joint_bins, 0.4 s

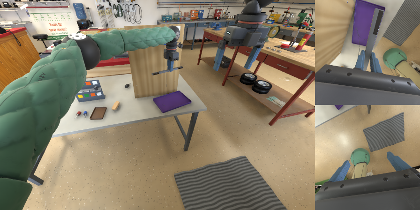R joints -10 132 24 126 -51 74 -136, 552 -328 503, 0 0 -100, 0 -100 0, 110. L joints 99 0 -99 55 103 -87 -15, 939 -180 324, 0 0 -100, -93 -36 0, 17. Torso joints 680. Camera 147 -14 688, 76 -7 -65, -10 -99 0

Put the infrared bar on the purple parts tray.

128 128 128 128 128 128 128 255 112 126 118 125 121 145 126 1 128
